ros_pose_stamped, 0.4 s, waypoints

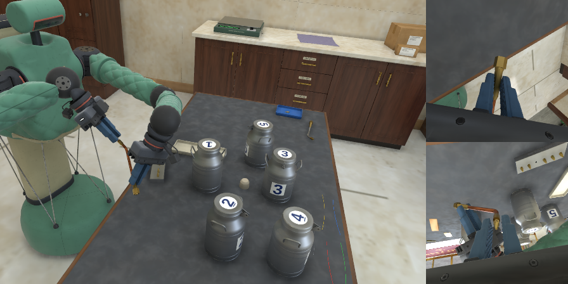R 731 -285 1046, 55 26 -79, -40 92 2, 16. L 839 -330 950, -25 -42 -87, -29 -83 48, 11. Base. Camera 1339 -890 1563, -35 77 -54, 89 45 7
right_pose: {position: {x: 0.7312, y: -0.2849, z: 1.0458}, orientation: {x: -0.191, y: 0.927, z: 0.076, w: 0.313}}
right_gripper: {position: 0.0157}
left_pose: {position: {x: 0.8395, y: -0.3297, z: 0.9497}, orientation: {x: 0.952, y: -0.173, z: -0.087, w: 0.236}}
left_gripper: {position: 0.0109}
base: {forward: 0.0000, left: 0.0000, turn_left: 0.000}

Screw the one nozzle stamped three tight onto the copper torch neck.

right_pose: {position: {x: 0.7309, y: -0.2847, z: 1.0449}, orientation: {x: -0.192, y: 0.927, z: 0.076, w: 0.313}}
right_gripper: {position: 0.0000}
left_pose: {position: {x: 0.8396, y: -0.3295, z: 0.9500}, orientation: {x: 0.952, y: -0.173, z: -0.088, w: 0.236}}
left_gripper: {position: 0.0000}
